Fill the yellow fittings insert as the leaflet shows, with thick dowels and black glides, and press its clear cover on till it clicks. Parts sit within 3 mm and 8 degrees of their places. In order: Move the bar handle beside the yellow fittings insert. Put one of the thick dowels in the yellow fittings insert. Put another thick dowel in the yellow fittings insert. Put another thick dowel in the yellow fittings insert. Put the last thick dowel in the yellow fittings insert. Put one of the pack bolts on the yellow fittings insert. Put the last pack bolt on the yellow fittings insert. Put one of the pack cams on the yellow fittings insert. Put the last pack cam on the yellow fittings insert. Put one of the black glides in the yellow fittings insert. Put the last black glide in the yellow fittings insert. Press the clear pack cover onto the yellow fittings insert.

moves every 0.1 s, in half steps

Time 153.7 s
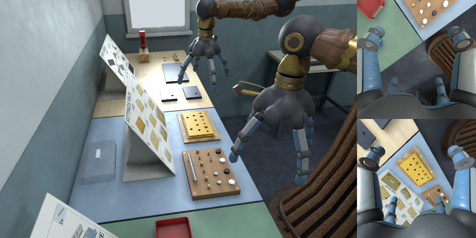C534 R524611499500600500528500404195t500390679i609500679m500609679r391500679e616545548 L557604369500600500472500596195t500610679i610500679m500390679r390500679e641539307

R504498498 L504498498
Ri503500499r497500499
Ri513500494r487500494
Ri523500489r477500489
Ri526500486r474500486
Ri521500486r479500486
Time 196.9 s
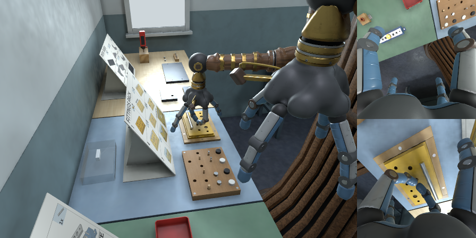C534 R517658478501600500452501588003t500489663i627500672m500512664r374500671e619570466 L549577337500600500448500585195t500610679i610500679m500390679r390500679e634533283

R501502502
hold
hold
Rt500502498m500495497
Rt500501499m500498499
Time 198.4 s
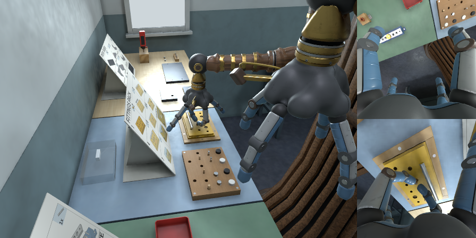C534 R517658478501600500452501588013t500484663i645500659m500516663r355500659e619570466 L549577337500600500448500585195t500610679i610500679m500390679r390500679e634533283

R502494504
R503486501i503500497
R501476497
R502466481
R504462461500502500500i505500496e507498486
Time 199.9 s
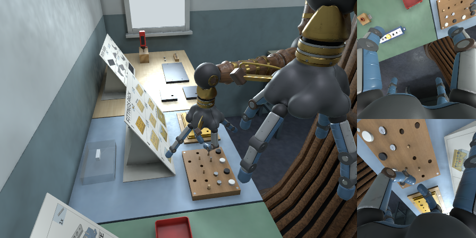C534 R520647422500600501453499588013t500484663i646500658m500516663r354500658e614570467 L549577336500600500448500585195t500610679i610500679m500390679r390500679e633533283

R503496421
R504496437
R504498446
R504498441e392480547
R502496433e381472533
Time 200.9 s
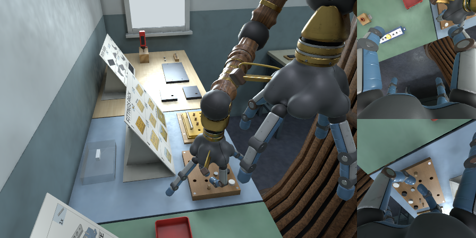C534 R521652386500600502454499589013t500484663i646500658m500516663r354500658e567561478 L549577336500600500448500585195t500610679i610500679m500390679r390500679e634533283

R499532489
R499524498
R499518503
R501512502
R501506502
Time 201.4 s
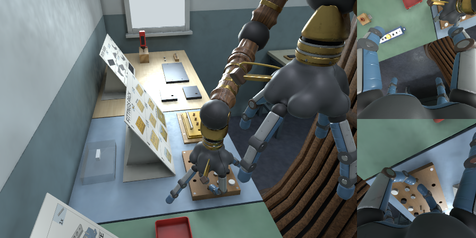C534 R521658385500600500454500589013t500484663i646500658m500516663r354500658e567561475 L549577337500600500448500585195t500610679i610500679m500390679r390500679e634533283

hold
hold
hold
Rt500506500m500494500
hold
Rt500506499m500494499
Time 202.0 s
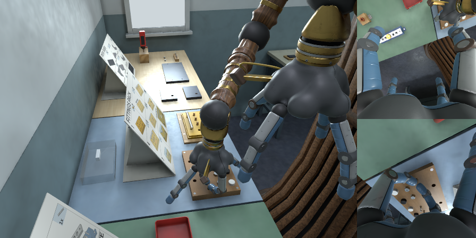C534 R521658385500600500453500589003t500489663i646500658m500512664r354500658e567561476 L549577337500600500448500585195t500610679i610500679m500390679r390500679e634533283

Rt500505499m500494499
Rt500501499i499500501m500497498
Rt500502497i494500505m500495495r504500503
Ri493500506m500495495r507500506
Rt500504497i492500506m500494496r507500506
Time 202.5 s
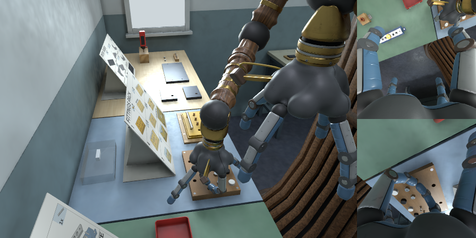C534 R521658385500600500453500589002t500489663i640500662m500511663r359500662e567561476 L549577337500600500448500585195t500610679i610500679m500390679r390500679e634533283

R501494502i492500506m500495497r508500506
R501484502i492500506
R503472503i492500505r505500503
R503462503i494500504r506500504e492496506
R500456515i496500503r507500504e496500515
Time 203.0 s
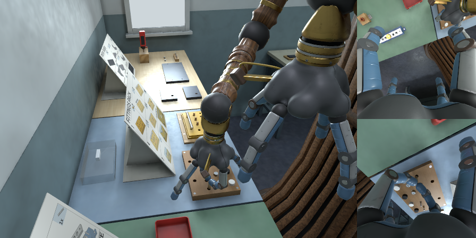C534 R521651385499600499453500588002t500489663i629500670m500511664r369500669e567561477 L549577336500600500448500585195t500610679i610500679m500390679r390500679e634533283

R500456542e519510531
R502466567e551522534
R501482579i500500499r501500501e583530519
R503494582e607532493
R502500581i500500499e613526468
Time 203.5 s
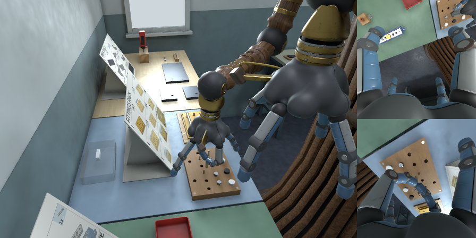C534 R520645404500600498453502588002t500489663i628500671m500511664r373500671e587568483 L549577337500600501448500585195t500610679i610500679m500390679r390500679e634533283

R503502578504500500500i499500501e606518453
R504504580
R503502587
R501502594
R502504600
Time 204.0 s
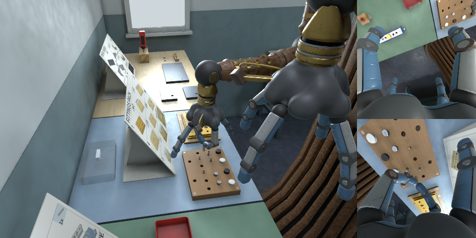C534 R520646426500600498453501588002t500489663i627500672m500511664r373500672e615570468 L549577336500600501447500585195t500610679i610500679m500390679r390500679e633533283

R502504605
R502502605
R502504605
R501504598e507498492
R502504590e502498495
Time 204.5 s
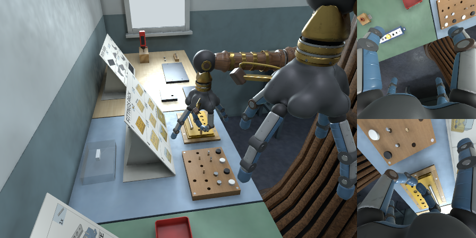C534 R519646454499600499453501588002t500489663i627500672m500511664r373500672e623569462 L549577337500600500448500585195t500610679i610500679m500390679r390500679e633533283

R501506579e496500502
R502508567
R502512552
R502518539
R501520522
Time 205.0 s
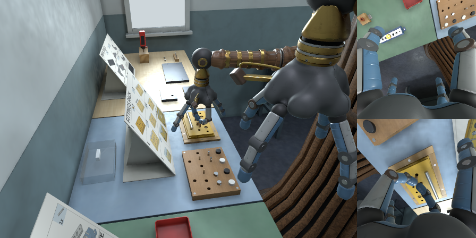C534 R519650468500600500453500588002t500489663i627500672m500511664r373500672e623569463 L549577337500600500448500585195t500610679i610500679m500390679r390500679e634533283

R502516508
R501508502
hold
hold
hold
R501504502
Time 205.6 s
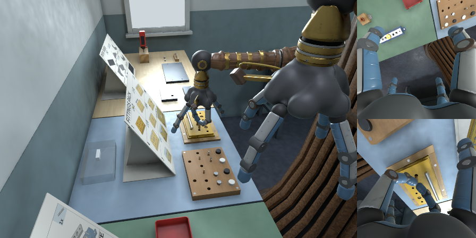C534 R519652468500600500453500588002t500489663i627500672m500511664r373500672e623569463 L549577337500600500448500585195t500610679i610500679m500390679r390500679e634533283

R501506502
R501508502
R501508502
R502508504
R502510504
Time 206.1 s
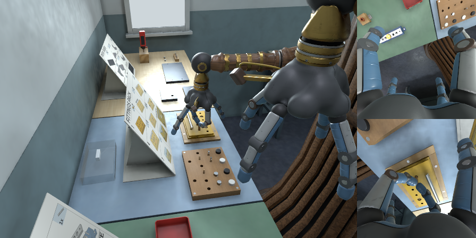C534 R519654468500600500453500588002t500489663i627500672m500511664r373500672e622569464 L549577337500600500448500585195t500610679i610500679m500390679r390500679e634533283

R502514504
R502514504
R501512502
R501512502
hold
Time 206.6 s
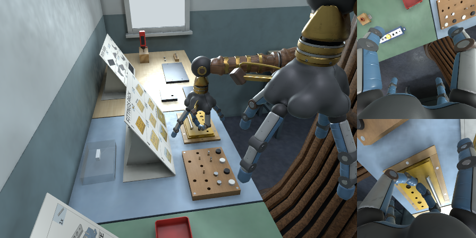C534 R519658468500600500453500588002t500489663i627500672m500511664r373500672e622569464 L549577337500600500448500585195t500610679i610500679m500390679r390500679e634533283

hold
hold
Rt500502498m500497498
Rt500501500m500499500
Rt500499500m500501500
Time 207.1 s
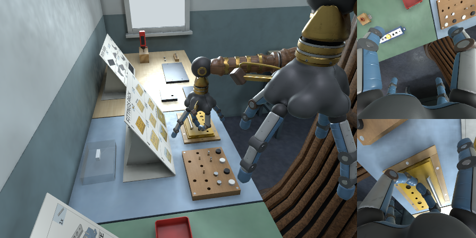C534 R519658468500600500453500588002t500489664i627500672m500511664r373500672e622569464 L549577337500600500448500585195t500610679i610500679m500390679r390500679e634533283

Rt500498500m500502500
Rt500497500m500503500
Rt500494500i506500496m500506500r494500496
Ri512500491m500505499r488500492
Ri515500489m500503499r485500490
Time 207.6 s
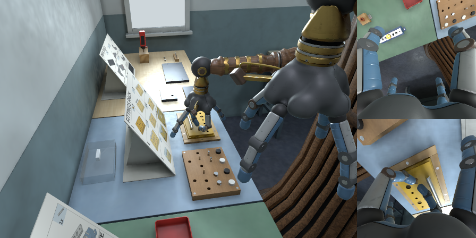C534 R519658468500600500453500588014t500483663i634500666m500517663r365500666e622569464 L549577337500600500448500585195t500610679i610500679m500390679r390500679e634533283

Ri512500491r488500491
Rt500500499i508500494r493500494
Rr496500496
R503498503i502500498
R503490503i501500499r498500498
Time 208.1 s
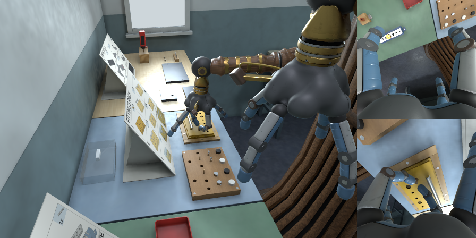C534 R519658468500600500453500588015t500483663i645500658m500517663r355500658e622569464 L549577337500600500448500585195t500610679i610500679m500390679r390500679e634533283

R501480502
R503474488500496500500
R506474464500492500500
R511482438500488500500
R512490415500484500500e506498493
